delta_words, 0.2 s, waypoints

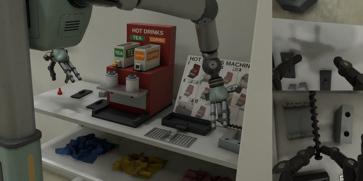R 364 508 1204, 24 91 -35, -53 -17 -83, 9, tips 0 -14 144, 23 87 142, 0 13 146, -23 87 142. L -355 425 1513, 0 100 -1, -85 1 52, 61, tips 0 41 145, 23 -102 129, 0 -38 146, -23 -103 129. Base. Camera 576, 0 30 95, 100 -2 0

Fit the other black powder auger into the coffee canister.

R left 45 up 28 away 8 tipaway 9 cw 27 tipright 1 close 9t500529482i500500500m500456468r500500500 L right 13 up 3 near 12 tipaway 0 close 7t500495500i500500500m500505500r500500500 B500499500
